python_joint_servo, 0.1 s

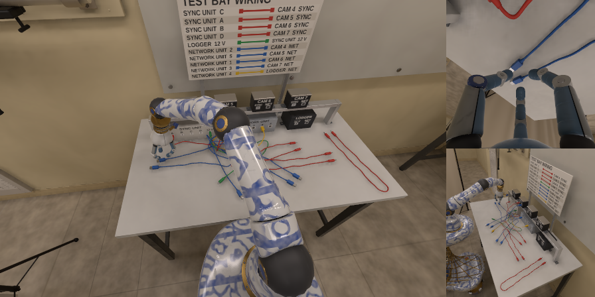R joints -8 62 44 63 -30 62 -158, 574 344 864, -4 21 -98, -92 -38 -4, 32, tips 0 -24 147, 21 12 147, -21 12 147. Torso joints 504. Base. Head -8 50. Camera 17 140 1524, 64 -9 -77, -14 -99 0
arm.servo_j([-0.143, 1.085, 0.764, 1.096, -0.516, 1.082, -2.761])
arm.gripper.move(0.032)
arm.move_thumb(0.000, -0.024, 0.147)
arm.move_index(0.021, 0.012, 0.147)
arm.move_middle(-0.021, 0.012, 0.147)
torso.move(0.504)
base.move(0.000, 0.000, 0.000)
head.move(-0.140, 0.872)

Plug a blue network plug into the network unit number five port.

arm.servo_j([-0.149, 1.095, 0.754, 1.101, -0.525, 1.057, -2.749])
arm.move_index(0.022, 0.012, 0.147)
arm.move_middle(-0.022, 0.012, 0.147)
